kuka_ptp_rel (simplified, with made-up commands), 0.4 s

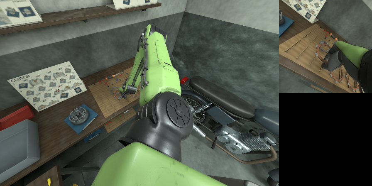R joints -64 113 117 -45 138, 379 -427 120, 0 0 -100, 87 -49 0, 3, tips 15 35 124, 16 61 125, 7 45 64, -10 42 56. Torso joints 849. Base. Head -66 52. Camera 80 -69 747, 25 -56 -79, -91 -41 0

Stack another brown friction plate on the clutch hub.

PTP_REL {A1 -0.22, A2 0.88, A3 0.15, A4 -0.27, A5 0.86}
GRIP(0.0)
SET_base({forward 6.0, left 0.2, turn_left 4.98})
